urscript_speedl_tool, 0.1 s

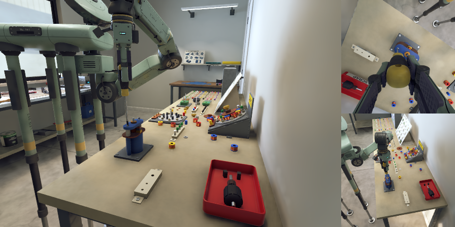R -147 40 614, 0 100 -1, -22 1 98, 31. Base. Camera 331, 0 26 97, 100 -1 0

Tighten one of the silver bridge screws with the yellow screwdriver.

speedl(in_tool([-0.004, -0.003, 0.000, -0.03, -0.02, 2.16]), a=5)
rq_move(209)
set_base([0.000, 0.000, 0.00])
